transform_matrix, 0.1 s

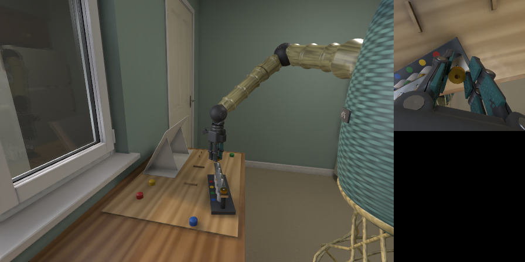R 627 -368 144, 2 0 -100, -35 -94 0, 28. Base. Camera 331 539 563, 39 -88 -28, -91 -41 1
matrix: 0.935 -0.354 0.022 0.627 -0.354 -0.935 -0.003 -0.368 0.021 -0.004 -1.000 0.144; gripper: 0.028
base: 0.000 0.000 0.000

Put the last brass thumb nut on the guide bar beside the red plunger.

matrix: 0.935 -0.354 0.022 0.628 -0.354 -0.935 -0.003 -0.369 0.022 -0.005 -1.000 0.140; gripper: 0.001
